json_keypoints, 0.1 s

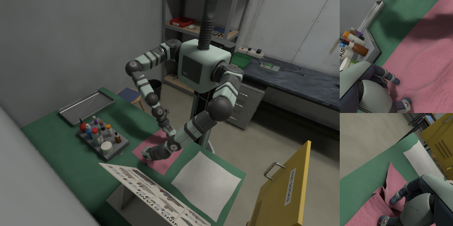R 359 112 12, 1 -1 -100, -17 98 -1, 14, tips 13 17 104, 14 51 103, 5 37 55, -9 34 49. L 532 136 13, 1 0 -100, -18 98 0, 16, tips 14 -25 103, 13 -70 107, 5 -37 57, -8 -34 51. Base. Camera 795 540 801, -50 -53 -68, -75 66 4
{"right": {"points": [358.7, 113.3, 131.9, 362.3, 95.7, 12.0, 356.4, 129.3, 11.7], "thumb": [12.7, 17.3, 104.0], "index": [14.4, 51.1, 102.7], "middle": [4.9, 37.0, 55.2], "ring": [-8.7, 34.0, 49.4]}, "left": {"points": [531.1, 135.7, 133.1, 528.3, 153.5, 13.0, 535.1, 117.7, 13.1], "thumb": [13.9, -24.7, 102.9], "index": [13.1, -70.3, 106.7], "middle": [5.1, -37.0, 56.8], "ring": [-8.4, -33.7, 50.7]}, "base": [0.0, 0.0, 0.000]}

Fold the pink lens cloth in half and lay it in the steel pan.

{"right": {"points": [357.8, 115.4, 129.6, 359.8, 105.1, 9.7, 356.3, 124.8, 9.6], "thumb": [13.7, 34.3, 100.0], "index": [14.4, 43.1, 100.7], "middle": [4.9, 36.9, 53.2], "ring": [-8.7, 34.7, 48.7]}, "left": {"points": [530.4, 139.5, 129.1, 527.9, 152.4, 9.3, 532.3, 129.6, 9.0], "thumb": [13.9, -30.7, 100.9], "index": [14.2, -54.3, 103.7], "middle": [5.1, -37.0, 54.7], "ring": [-8.4, -33.7, 48.7]}, "base": [0.0, 0.1, 0.000]}
